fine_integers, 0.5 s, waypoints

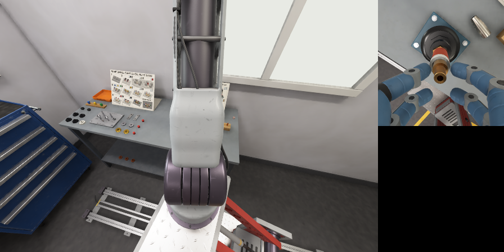R 369 -413 1011, 0 -1 -100, -66 -75 0, 23, tips 19 -19 147, 18 20 146, -18 19 146, -18 -19 147. Base. Camera 160 117 1518, 28 -63 -72, -91 -41 0
36917,-41311,101069,29349,-11100,68,2323,1855,-1935,14659,1842,1988,14639,-1842,1949,14643,-1842,-1922,14652,0,0,0

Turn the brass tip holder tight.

36488,-42540,101094,31383,-102,74,2292,1855,-1902,14664,1842,2008,14654,-1842,1898,14643,-1842,-1933,14647,6,-3,2
